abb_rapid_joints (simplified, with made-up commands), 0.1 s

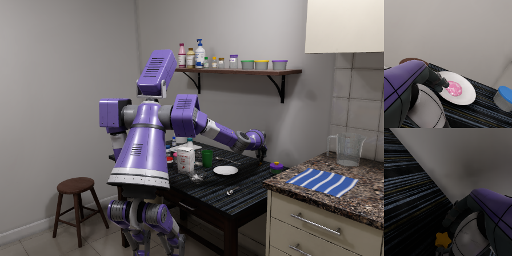R joints 63 52 -22 55 56 -49 -3, 584 -534 26, 0 0 -100, 98 -22 0, 34, tips 16 25 123, 23 75 125, 6 74 124, -10 41 65. L joints 21 -10 6 126 -29 -58 87, 510 261 106, 80 -17 -58, -21 -98 0, 96, tips 15 9 124, 23 -102 125, 7 -103 126, -10 -40 66. Torso joints 398. Base. Camera -1359 -543 710, 95 22 -23, 22 -98 -2
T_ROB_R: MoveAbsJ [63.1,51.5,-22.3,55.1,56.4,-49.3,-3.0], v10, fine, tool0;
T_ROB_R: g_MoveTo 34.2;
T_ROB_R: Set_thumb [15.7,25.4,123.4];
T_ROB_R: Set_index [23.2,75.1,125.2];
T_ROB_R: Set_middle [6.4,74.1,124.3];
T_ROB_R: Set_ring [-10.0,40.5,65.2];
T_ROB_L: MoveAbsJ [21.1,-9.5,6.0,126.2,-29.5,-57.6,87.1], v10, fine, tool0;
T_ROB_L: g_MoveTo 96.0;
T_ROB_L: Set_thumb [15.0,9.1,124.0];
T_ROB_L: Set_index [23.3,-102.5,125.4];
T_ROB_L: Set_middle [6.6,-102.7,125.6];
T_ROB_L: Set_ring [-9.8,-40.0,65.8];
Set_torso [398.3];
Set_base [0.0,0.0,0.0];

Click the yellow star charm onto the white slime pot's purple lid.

T_ROB_R: MoveAbsJ [62.8,51.1,-22.3,54.5,56.2,-48.6,-3.1], v60, fine, tool0;
T_ROB_R: g_MoveTo 43.8;
T_ROB_R: Set_thumb [15.2,17.7,124.4];
T_ROB_R: Set_index [23.6,76.7,125.5];
T_ROB_R: Set_middle [6.4,76.8,125.3];
T_ROB_R: Set_ring [-10.0,40.4,65.3];
T_ROB_L: Set_thumb [14.8,9.7,124.3];
T_ROB_L: Set_index [23.8,-102.1,125.6];
T_ROB_L: Set_middle [6.2,-103.0,125.6];
T_ROB_L: Set_ring [-9.8,-40.1,65.8];
Set_base [0.0,0.2,0.0];
